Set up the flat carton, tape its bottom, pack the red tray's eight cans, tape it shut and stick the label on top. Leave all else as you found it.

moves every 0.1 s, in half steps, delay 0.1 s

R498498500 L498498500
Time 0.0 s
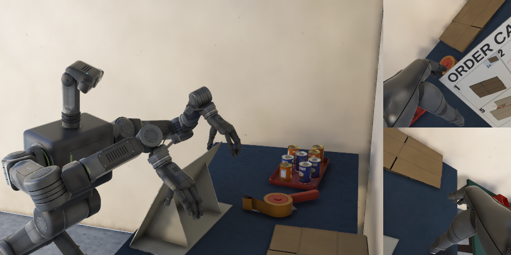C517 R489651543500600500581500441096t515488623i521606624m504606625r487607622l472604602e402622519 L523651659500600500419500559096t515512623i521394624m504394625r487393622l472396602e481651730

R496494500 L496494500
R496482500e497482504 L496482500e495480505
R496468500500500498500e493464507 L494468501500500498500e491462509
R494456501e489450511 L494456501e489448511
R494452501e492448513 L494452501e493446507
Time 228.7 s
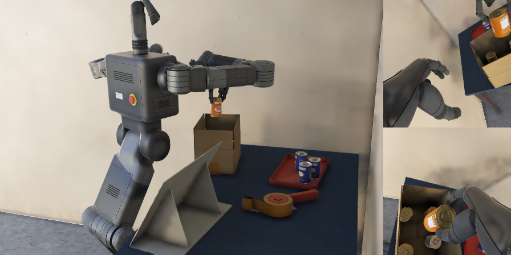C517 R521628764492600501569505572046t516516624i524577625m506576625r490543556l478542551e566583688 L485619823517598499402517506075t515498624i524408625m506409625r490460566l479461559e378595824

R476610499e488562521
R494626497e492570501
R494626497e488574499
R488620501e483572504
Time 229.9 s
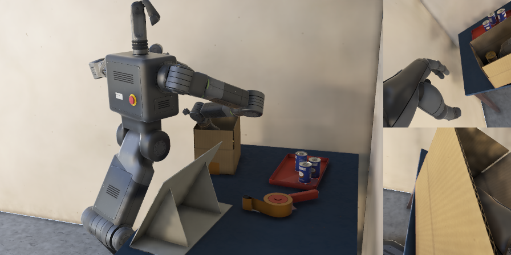C517 R514686765491600501569505572046t516516624i524577625m506576625r490543556l478542551e557615694 L485619823517598499402517506075t515498624i524408625m506409625r490460566l479461559e378595824

R500500498
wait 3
R500498496t501518497i499491499m500491498
Rt500506500i500497500m500497500
Rt500499500i500501500m500501500
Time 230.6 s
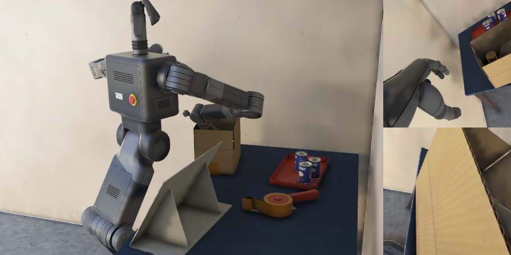C517 R514687765492600501569505572046t516516624i524577625m506577626r490543556l478542551e557616693 L485619823517598499402517506075t515498624i524408625m506409625r490460566l479461559e378595824

Rt500499500i500501500m500501500
R500498498t500499500i500502500m500502500
Rt500498500i500502500m500502500
Rt500495500i500505500m500506500r500499501l500499501
Rt500493500i500507500m500508500r501497503
Rt500495500r500498506l500499504
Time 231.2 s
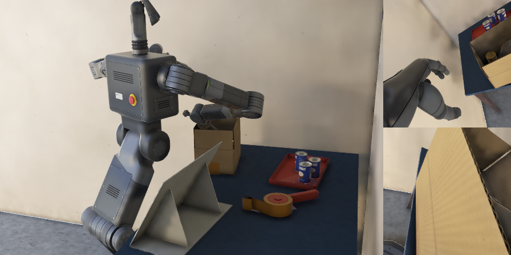C517 R514687765492600501569505572054t516512625i524581625m506581626r490542556l478541551e557616693 L485619823517598499402517506075t515498624i524408625m506409625r490460566l479461559e378595824

hold
R500490498r500500503l501499506
R500446498r500500502
R502398498r500500502l501499504e519446506
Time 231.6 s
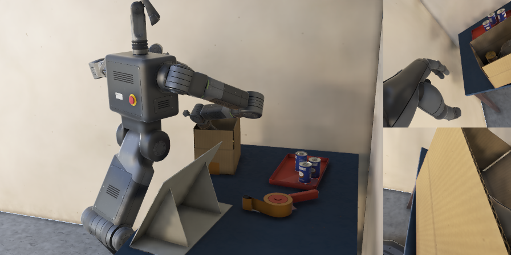C517 R514687765491600501569505572065t515507625i524586625m506587626r490540562l478540556e557616693 L485619823517598499402517506075t515498624i524408625m506409625r490460566l479461559e378595824

R502368498t500501500r500500502e525428509
R502364496r500500502e523424509
R502366496m500499500r500500502e517428508
R509368495e516424502
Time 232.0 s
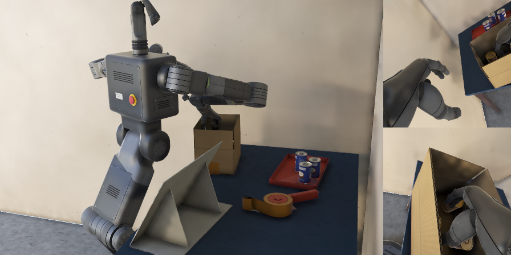C517 R514664765492600501569505572065t515507625i524586625m506587626r490540565l479539559e561604694 L485619823517598499402517506075t515498624i524408625m506409625r490460566l479461559e378595824

R522386486498494500500
R539410474496486498500
R568448453494474495500
R594478438493466493500
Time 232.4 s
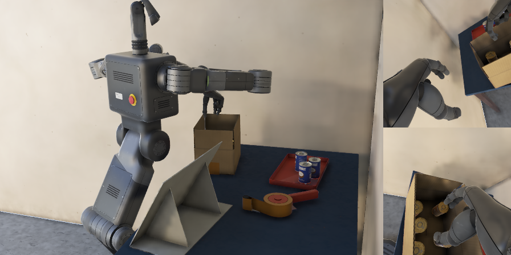C517 R518642763492600500566505575064t515507625i524586625m506586626r490540566l479539560e565591690 L484619823517598499402517506075t515498624i524408625m506409625r490460566l479461559e378595824

R609496428493462491500e518474347
R611500426493460491500
R609502426493458491500
R609502426493458491500
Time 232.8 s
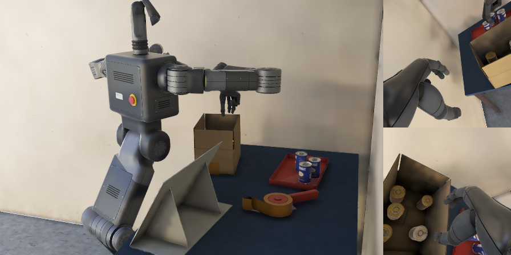C517 R538639750498600494546506589064t515507625i524586625m506586626r490540566l479539560e568585662 L485619822517598499402517506075t515498624i524408625m506409625r490460566l479461559e378595824

R611502426491458491500
R611502426491458491500
R609502426491458491500
R609502428493458491500
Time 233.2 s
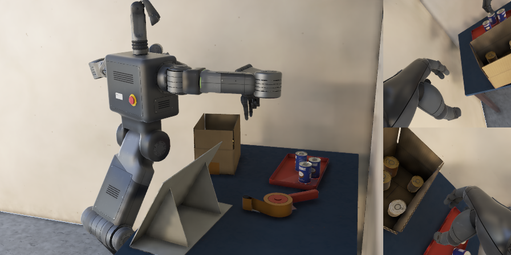C517 R560640735506599489520510597064t515507625i524586625m506586626r490540566l479539560e564584639 L485619822517598499402517506075t515498624i524408625m506409625r490460566l479461559e378595824

R611502428493458491500
R609504428491458489500e486494468
R611504426491458489500
R609504426491456489500
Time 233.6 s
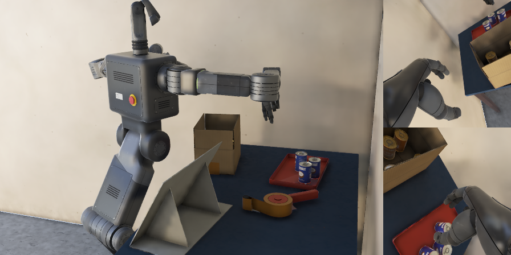C517 R583641721515598487493514599064t515507625i524586625m506586626r490540566l479539560e559584629 L485619822517598499402517506075t515498624i524408625m506409625r490460566l479461559e378595824

R607506428491458491500
R600512433493460491500
R585532445493466493500
R566552455495474493500
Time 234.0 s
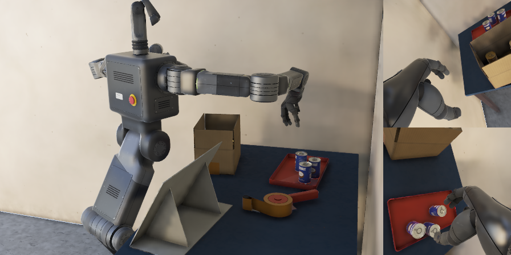C517 R604642707524596488467520592064t515507625i524586625m506586626r490540566l479539560e559584629 L485619822517598499402517506075t515498624i524408625m506409625r490460566l479461559e378595824

R544580471496482496500
R524600481498490496500e511524523
R509618493
R502618496
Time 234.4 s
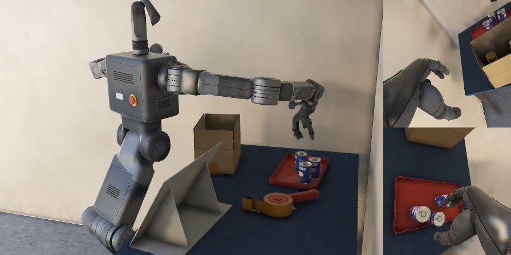C517 R615657700528595489456523587064t515507625i524586625m506586626r490540566l479539560e561588634 L485619822517598499402517506075t515498624i524408625m506409625r490460566l479461559e378595824

R498578500
R498530500
hold
hold
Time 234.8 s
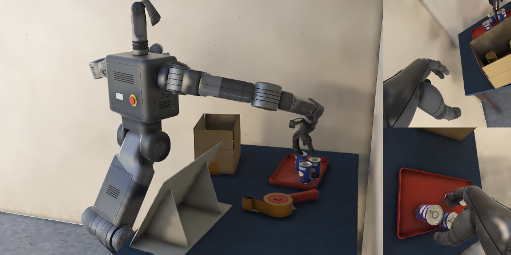C517 R615674700529595489456524586064t515507625i524586625m506586626r490540566l479539560e562594637 L485619822517598499402517506075t515498624i524408625m506409625r490460566l479461559e378595824

hold
hold
R500536502
R500570502
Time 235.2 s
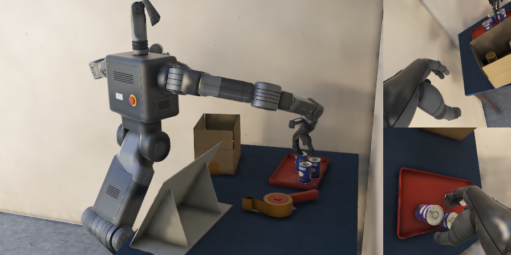C517 R615674700529595489456524586064t515507625i524586625m506586626r490540566l479539560e562594637 L485619822517598499402517506075t515498624i524408625m506409625r490460566l479461559e378595824

R498584502
R498562502
R498536500
hold
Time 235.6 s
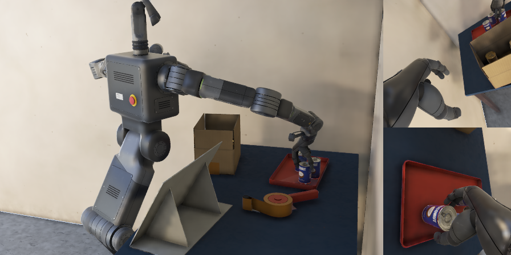C517 R615688700529595489456524586064t515507625i524586625m506586626r490540566l479539560e563601642 L485619822517598499402517506075t515498624i524408625m506409625r490460566l479461559e378595824

R498498500
hold
hold
Rt500504500i500495500m500495500
hold
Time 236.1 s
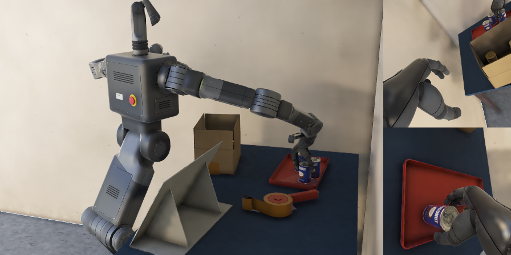C517 R615689700529595489456524586064t515507625i524586625m506586626r490540566l479539560e562601642 L485619822517598499402517506075t515498624i524408625m506409625r490460566l479461559e378595824

Rt499504500i500495500m500494500
Rt499504500i500495500m500494500
Rt500504500i500495500m500494500
Rt500504500i500495500m500494499
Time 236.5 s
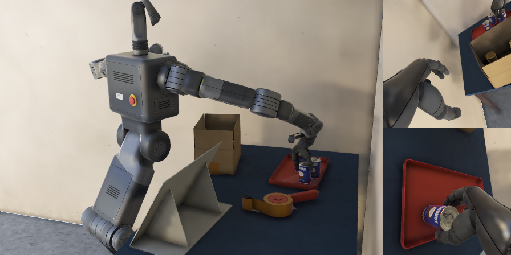C517 R615689700529595489456524586053t515512625i524580625m506579626r490540566l479539560e562601642 L485619822517598499402517506075t515498624i524408625m506409625r490460566l479461559e378595824

Ri499498500m500497499
Rt501513498i499495499m500494498r500501498l500501498
Rt501522496i499491498m500490497r500500497l501500497
Rt501524496i499489499m500489497r500500497l501500497
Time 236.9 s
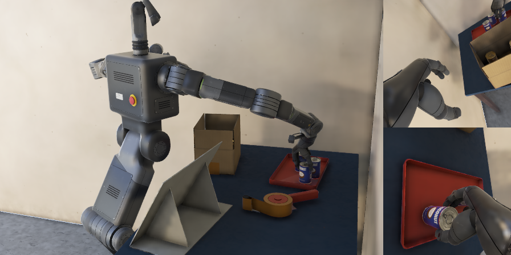C517 R615689700529595489456524586049t515514624i524578625m506577626r490540565l479539558e562601642 L485619822517598499402517506075t515498624i524408625m506409625r490460566l479461559e378595824

R498468500t501524495i499487498m500487496r500500497l501500497e505478494
R498418500r500500497
R500372502r500500497l500500498
R498356500t501523496r500501497l500500498
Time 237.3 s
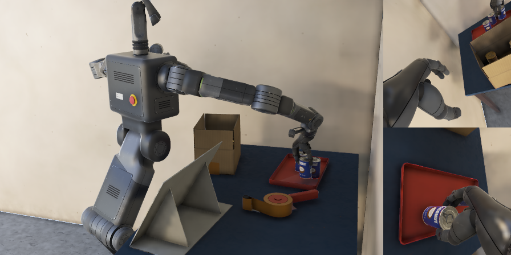C517 R615680700529595489456524586047t515515624i524578625m506577626r490540561l479539555e563597640 L485619822517599499402517506075t515498624i524408625m506409625r490460566l479461559e378595824

R498354500
R498356500r500501498l500501498
R496362502498498500500e498454486
R494366503
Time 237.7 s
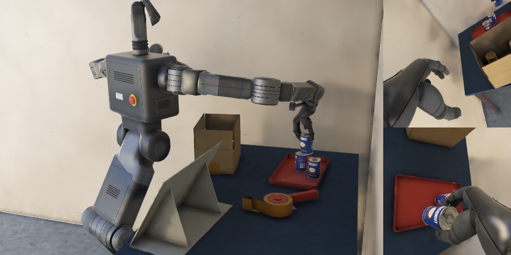C517 R615652700530595489456524586047t515515624i524577625m506577625r490541558l479540553e561588633 L485619822517598499402517506075t515498624i524408625m506409625r490460566l479461559e378595824

R482378514r500501498l500501499
R465400524
R443428540
R423454556r499501499l500501499
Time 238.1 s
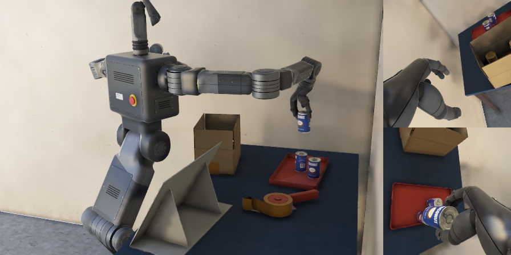C517 R611630703530595489455525586047t515515624i524577625m506576625r490542556l478541551e561581632 L485619822517599499402517506075t515498624i524408625m506409625r490460566l479461559e378595824

R407476570
R396490579e506492515
R390496584e511490525
R388500584e514490534
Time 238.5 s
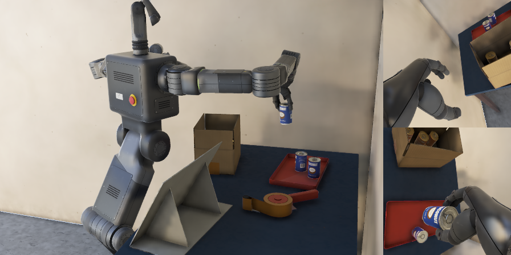C517 R592626717530595488455525586047t515515624i524577625m506576625r490543555l478542551e561580633 L485619822517598499402517506075t515498624i524408625m506409625r490460566l479461559e378595824

R390500582e517490544
R388500582502498502500
R388500582
R390500582
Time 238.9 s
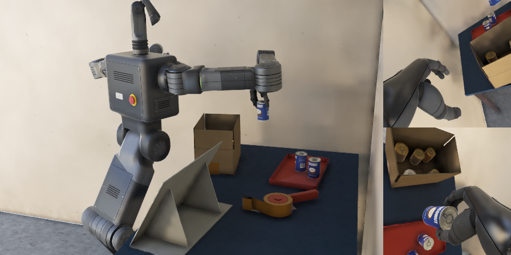C517 R571627734530595489454525585047t515515624i524577625m506576625r490543555l478542551e564578642 L485619822517599499402517506075t515498624i524408625m506409625r490460566l479461559e378595824

R390500584e518486591
R390498582e513482600
R390502580e508486606
R397510575e499492611
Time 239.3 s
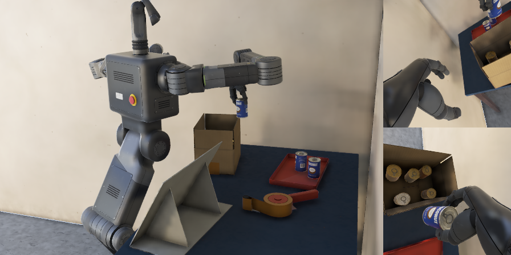C517 R549627750530595489454524585047t515515624i524577625m506576625r490543555l478542551e568575659 L485619823517598499402517506075t515498624i524408625m506409625r490460566l479461559e378595824

R417536559
R448574534
R478604514
R498624500
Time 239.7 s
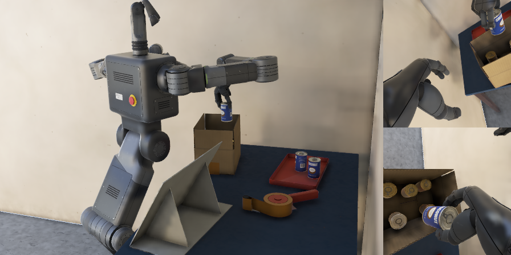C517 R534637761530595489454525585047t515515624i524577625m506576625r490543555l478542551e568577677 L484619823517598499402517506075t515498624i524408625m506409625r490460566l479461559e378596824

R509632495e497566508
R517626494e496560502
R517612494
R511602495
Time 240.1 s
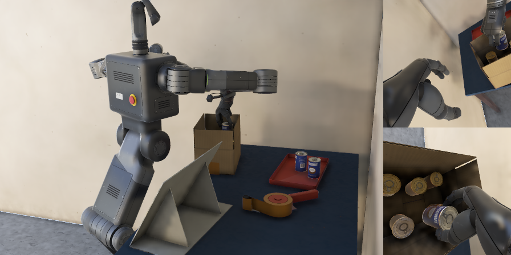C517 R536663761529595489454524585047t515515624i524577625m506576625r490543555l478542551e567590679 L485619823517598499402517506075t515498624i524408625m506409625r490460566l479461559e378595824

R502590496
R500584496
R500572496
R500558496
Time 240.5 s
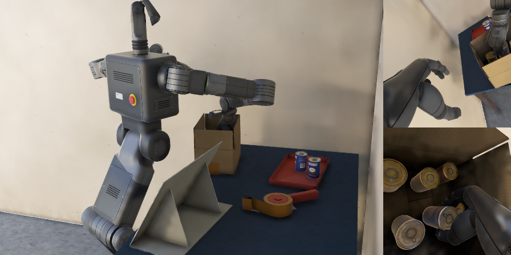C517 R537681761529595489454524585047t515515624i524577625m506576625r490543555l478542551e566601680 L485619823517598499402517506075t515498624i524408625m506409625r490460566l479461559e378595824

R498536498
hold
hold
R500496498
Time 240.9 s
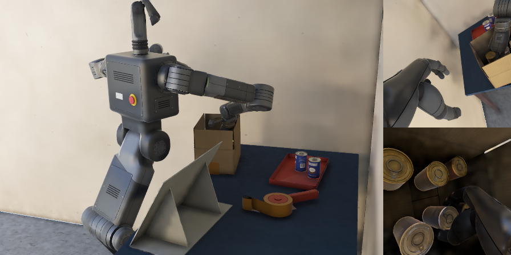C517 R537688761529595489454524585047t515515624i524577625m506576625r490543555l478542551e564606681 L485619823517598499402517506075t515498624i524408625m506409625r490460566l479461559e378595824

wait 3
Rt501512499i499494500m500493499
Rt499500500i500499500m500499500
Rt500499500i500501500m500501500
Rt500499500i500502500m500501500
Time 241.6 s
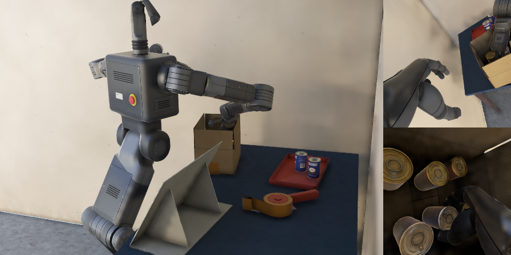C517 R537688761529595489454524585050t515513625i524578626m506577626r490543555l478542551e564606681 L485619823517598499402517506075t515498624i524408625m506409625r490460566l479461559e378595824

Rt500499500i500502500m500502500
Rt500498500i500503500m500503500
Rt500493500i500507500m500508500r500499504l500498503
Rt500495500i500506500l500499503
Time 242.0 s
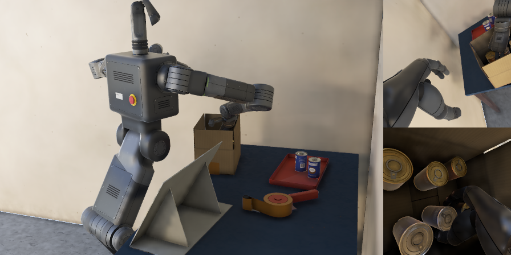C517 R537688761529595489454524585055t515511625i524581626m506581626r490543556l478542551e564606681 L485619823517598499402517506075t515498624i524408625m506409625r490460566l479461559e378595824

Rt500497500r500498507l501498506
Rr500499504l501500504
R500470498l500500503e506478501
R500418498t500501500r500500502l500500502e513452495
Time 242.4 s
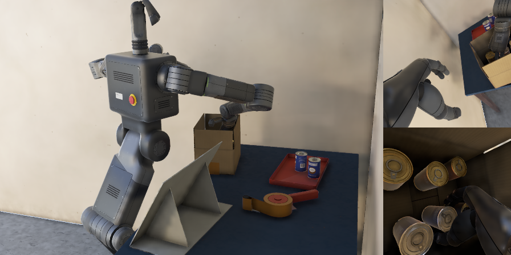C517 R537688761529595489454524585065t515507625i524586626m506587626r490541562l478540557e564606681 L485619823517598499402517506075t515498624i524408625m506409625r490460566l479461559e378595824

R498374498e517428490
R496358498r500500502
R494358497r500500502l501500501
R496360498
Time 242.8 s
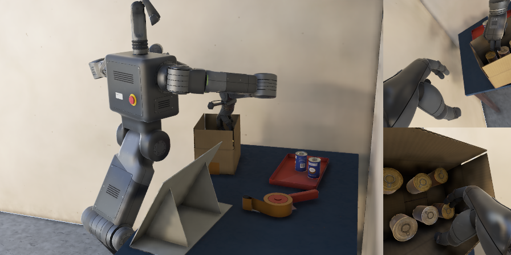C517 R537664761530595490454524586065t515507625i524586626m506587626r490540565l478540558e567594679 L485619823517598499402517506075t515498624i524408625m506409625r490460566l479461559e378595824

R511376493500504502500l501499501
R538402484500512504500e504448466 Le500502500
R574438472501524506500e505468442
R607470460503534508500e503488422
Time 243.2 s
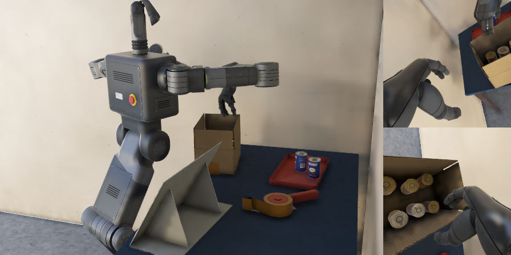C517 R541642760528595488458523588064t515507625i524586626m506587626r490540566l479539560e568582674 L484619823517598499402517506075t515498624i524408625m506409625r490460566l479461559e378595824

R628492452505542511500e499504417
R637498449507544511500e495508421
R634500451505544511500
R637500449505542511500
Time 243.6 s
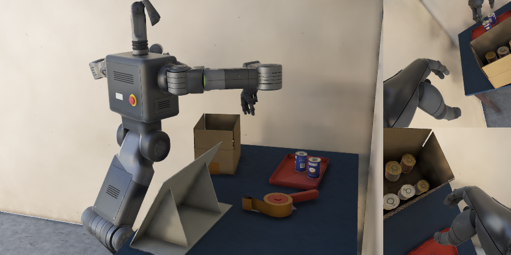C517 R565640751517598485483517597064t515507625i524586626m506587626r490540566l479539560e568581659 L485619822517598499402517506075t515498624i524408625m506409625r490460566l479461559e378596824

R632502451505542511500
R634498451505542509500
R632500451505542509500e496504481
R630504451505542509500e499502494
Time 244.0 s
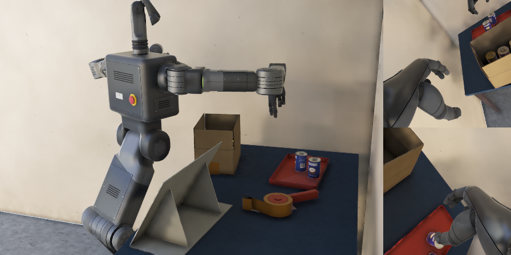C517 R592640741505599485510514598064t515507625i524586626m506587626r490540566l479539560e567583650 L485619823517598499402517506075t515498624i524408625m506409625r490460566l479461559e378595824

R618516455505538509500e500508502
R599534463505532509500e504516517
R571560474504524504500
R546588481502516502500
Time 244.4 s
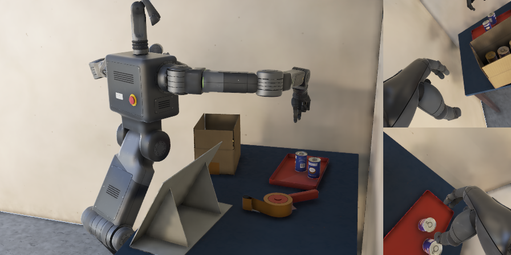C517 R613645733495599489533512594064t515507625i524586626m506587626r490540566l479539560e567585651 L485619822517598499402517506075t515498624i524408625m506409625r490460566l479461559e378595824

R523612491500508500500
R509630495
R500608498
R496558498
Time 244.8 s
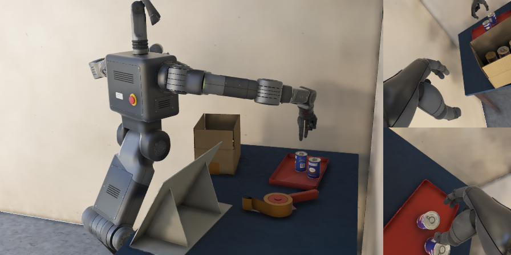C517 R618668731493599489538513592064t515507625i524586626m506587626r490540566l479539560e567594655 L485619822517598499402517506075t515498624i524408625m506409625r490460566l479461559e378595824

R498512500
hold
hold
R498536500
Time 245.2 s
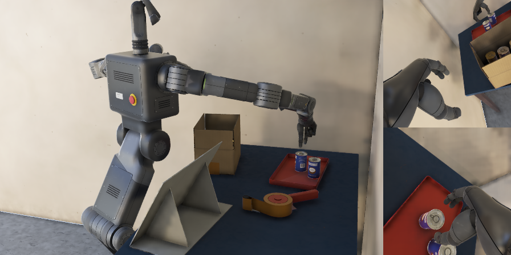C517 R618672731494599489538512592064t515507625i524586626m506587626r490540566l479539560e566598657 L485619822517598499402517506075t515498624i524408625m506409625r490460566l479461559e378595824

R500570498e497532524
R498584498e495538528
R500562498
R498536500
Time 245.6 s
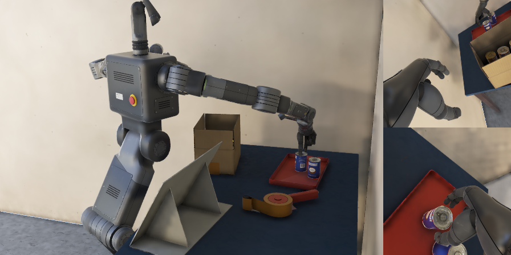C517 R618685731493599489538513592064t515507625i524586626m506587626r490540566l479539560e566603660 L485619823517598499402517506075t515498624i524408625m506409625r490460566l479461559e378596824

hold
hold
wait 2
Rt500502500i499498500m500497500
Rt500504500i499496500m500495500
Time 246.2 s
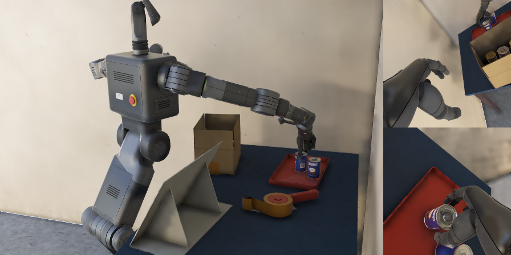C517 R618688731494599489538512592064t515507625i524586626m506587626r490540566l479539560e565606662 L485619823517598499402517506075t515498624i524408625m506409625r490460566l479461559e378596824

Rt500504500m500495500
Rt500504500i500496500m500494500
Rt500504500i500496500m500494500
Rt500504500i500496500m500494499
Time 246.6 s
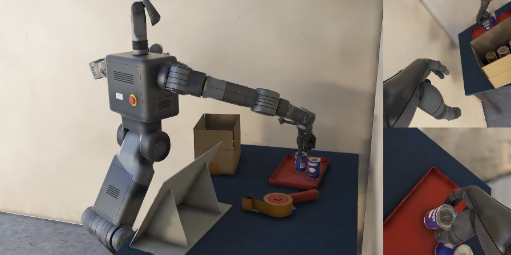C517 R618688731494599489538512592054t515512625i523582626m506580626r490540566l479539560e565606662 L485619823517598499402517506075t515498624i524408625m506409625r490460566l479461559e378596824

Rt500504500i500495500m500499499
Rt500499500i500495500
Rt500500499i500499500m500499500
Rt501509499i500496499m500494499r500500499l500500499
Rt501520497i499492498m500491498r500500497l500500497
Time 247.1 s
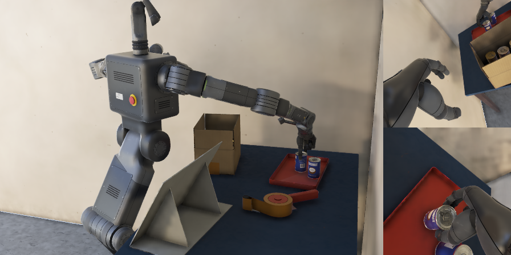C517 R618688731494599489538512592051t515512624i524578626m506578625r490540566l479539560e565606662 L485619823517598499402517506075t515498624i524408625m506409625r490460566l479461559e378596824

Rt502525496i499489498m500489497
R498488498t501523496r500500497l501501497
R498444500t502524496i499488498m499487497r500500497
R500394500l501501498
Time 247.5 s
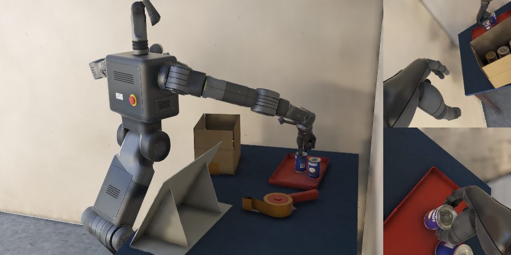C517 R618688731494599489538512592047t515515624i524577625m507576625r490540563l479539556e565605662 L485619823517598499402517506075t515498624i524408625m506409625r490460566l479461559e378596824

R500360500r500500497l500500498
R498358498e508432469
R498358498r500501497l500500498e505434474
R498360500e502442482
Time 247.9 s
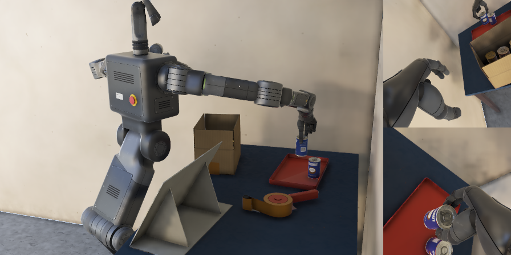C517 R618665731494599489538512592046t515515625i524577625m506576625r490540559l479540554e567594655 L485619822517598499402517506075t515498624i524408625m506409625r490460566l479461559e378595824

R494366501e500448484
R488372503500498500500t501523495r500501498l500501499e498452486
R469392505e498460484
R450408510e496466483
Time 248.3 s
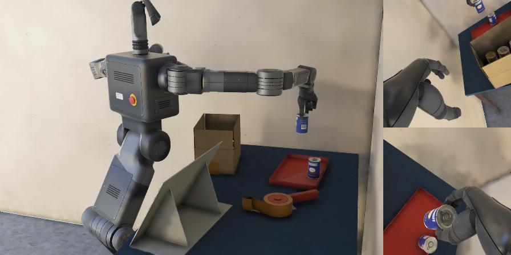C517 R618639731494599489538512592046t515515624i524577625m506576625r490541557l479540552e567583651 L485619823517599499402517506075t515498624i524408625m506409625r490460566l479461559e378596824

R424440515r499502499l500501499e493476475
R403462521500498502500e493484475
R382482525e493490475
R372492528500498500500e496492485
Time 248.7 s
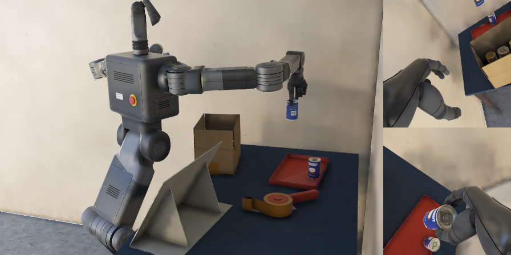C517 R604626734494599489537512592046t515515624i524577625m506576625r490543556l478542551e566578647 L485619822517599499402517506075t515498624i524408625m506409625r490460566l479461559e378595824

R366498529500498500500e497492492
R366500529e500492500
R366500529500498502500
R364498529
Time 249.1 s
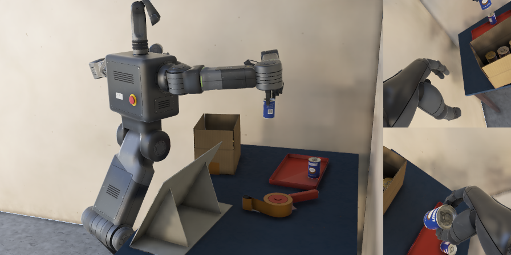C517 R579625740495599489536512593046t515515624i524577625m506576625r489543556l478542551e565576645 L485619822517598499402517506075t515498624i524408625m506409625r490460566l479461559e378595824

R366498529
R366500529500498502500
R368500529e511486566
R368500529e509482580
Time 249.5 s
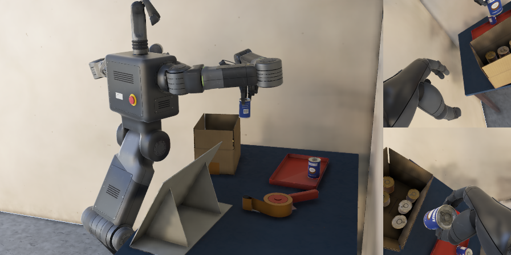C517 R552626746495599489535512593046t515515624i524577625m506576625r489543556l478542551e567575652 L485619822517598499402517506075t515498624i524408625m506409625r490460566l479461559e378595824

R374506526500498500500e506484587
R387522523e501494593
R424558515
R461594506
